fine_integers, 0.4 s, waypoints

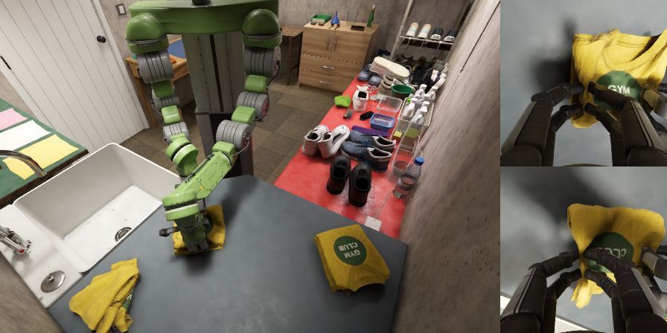R 466 -47 909, 14 3 -99, 96 22 15, 0, tips 19 -10 144, 18 6 143, -18 7 143, -18 -9 144. L 582 -26 906, -17 -3 -98, -96 -22 17, 0, tips 19 10 144, 18 -6 142, -18 -8 143, -18 8 144. Base. Camera 980 177 1621, -72 -4 -69, -1 100 -5
46557,-4705,90868,18954,23836,1786,0,1861,-952,14392,1842,628,14285,-1842,728,14327,-1842,-913,14423,58150,-2628,90618,23519,-18686,-1701,2,1867,994,14440,1842,-608,14239,-1842,-831,14340,-1842,793,14386,0,0,0

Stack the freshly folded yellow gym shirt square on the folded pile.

46164,-2825,88559,18951,23835,1800,0,1861,1176,13204,1842,-2263,12392,-1842,-2273,12421,-1842,2351,12330,57962,-956,89145,23356,-18545,-1936,0,1855,-1178,13211,1842,2188,12515,-1842,2262,12423,-1842,-2320,12377,1,13,2
